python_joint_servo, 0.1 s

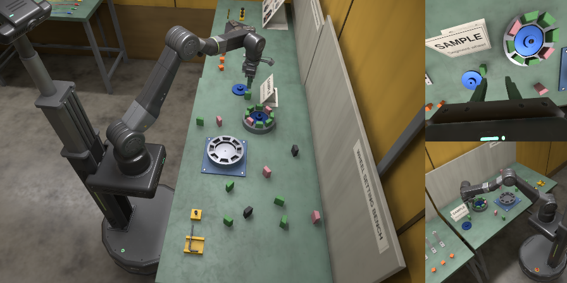R joints -49 54 46 0 80 56, 545 464 1013, 0 0 -100, -12 -99 0, 40. Torso joints 478. Base. Camera 508 -704 1949, -8 63 -77, 99 13 0
arm.servo_j([-0.859, 0.947, 0.801, 0.003, 1.391, 0.982])
arm.gripper.move(0.040)
torso.move(0.478)
base.move(0.000, 0.000, 0.000)

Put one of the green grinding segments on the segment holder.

arm.servo_j([-0.872, 0.983, 0.780, 0.004, 1.377, 0.977])
